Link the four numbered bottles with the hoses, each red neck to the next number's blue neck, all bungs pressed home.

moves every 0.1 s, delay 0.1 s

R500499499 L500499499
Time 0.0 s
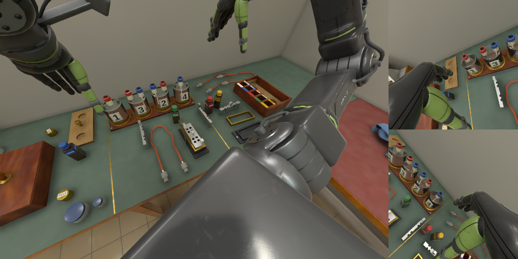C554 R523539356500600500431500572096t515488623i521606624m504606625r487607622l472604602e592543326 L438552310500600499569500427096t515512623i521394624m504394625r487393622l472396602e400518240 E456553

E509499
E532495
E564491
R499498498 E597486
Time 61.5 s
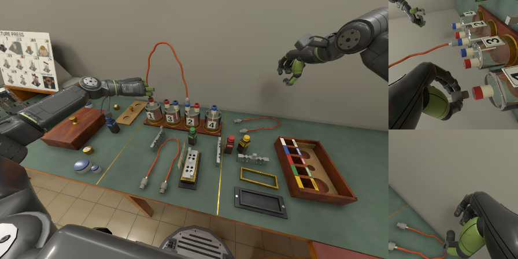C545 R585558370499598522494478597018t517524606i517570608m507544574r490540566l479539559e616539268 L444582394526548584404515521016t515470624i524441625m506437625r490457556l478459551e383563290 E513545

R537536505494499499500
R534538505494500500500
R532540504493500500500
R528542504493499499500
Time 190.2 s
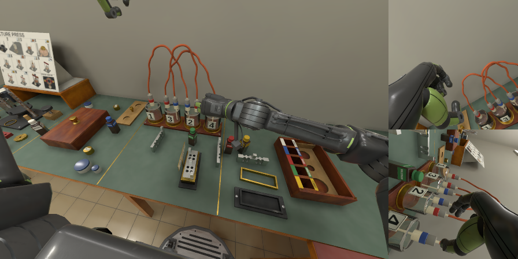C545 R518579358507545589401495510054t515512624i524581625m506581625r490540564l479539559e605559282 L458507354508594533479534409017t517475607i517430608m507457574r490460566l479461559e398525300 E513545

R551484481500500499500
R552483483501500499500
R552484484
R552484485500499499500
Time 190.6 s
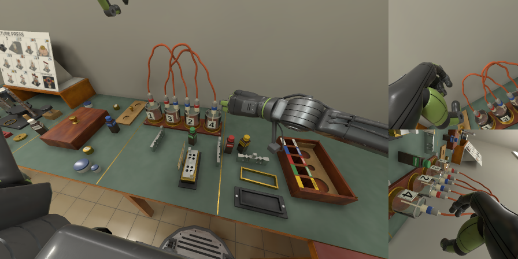C545 R540572351507544589401497510054t515512624i524581625m506581625r490540566l479539559e621550264 L458506354508594534479534409017t517475607i517430608m507457574r490460566l479461559e399524300 E513545

R551485485
R552485486e516485453
R551485486500500499500e512495458
R551484487e510507462
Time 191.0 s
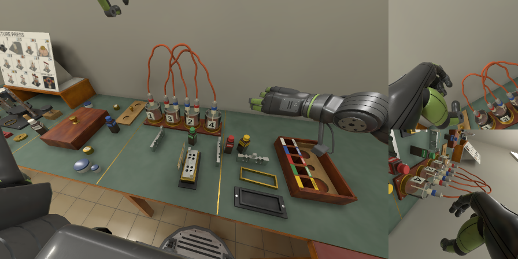C545 R563566345507544590400497509054t515512624i524581625m506581625r490540566l479539559e630543244 L458506355508594534479534409017t517475607i517430608m507457574r490460566l479461559e398525300 E513545

R550486487500499500500e507511467
R543487488
R535489490501499499500
R526492493
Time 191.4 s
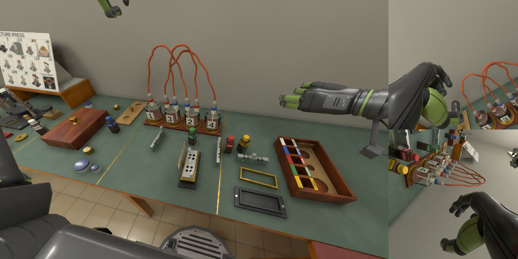C545 R584560340507543590400498509054t515512624i524581625m506581625r490540566l479539559e633547229 L458506355508594534479534409017t517475607i517430608m507457574r490460566l479461559e398525300 E513545

R518494495
R509496497
hold
hold
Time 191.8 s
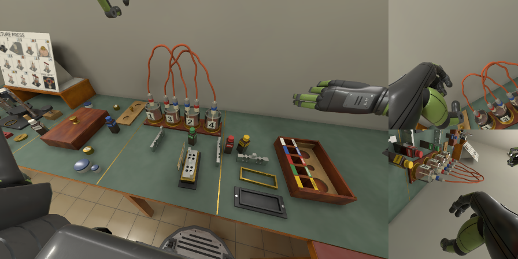C545 R591558338507543590400498508054t515512624i524581625m506581625r490540566l479539559e633549224 L458507355508594533479534409017t517475607i517430608m507457574r490460566l479461559e398525300 E513545

hold
hold
hold
R498499500
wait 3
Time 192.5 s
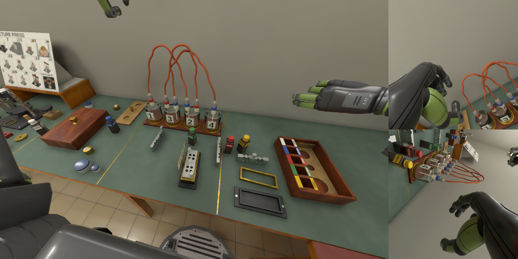C545 R590558339507543590400498508054t515512624i524581625m506581625r490540566l479539559e633549225 L458506355508594534479534409017t517475607i517430608m507457574r490460566l479461559e398525300 E513545

hold
hold
hold
hold
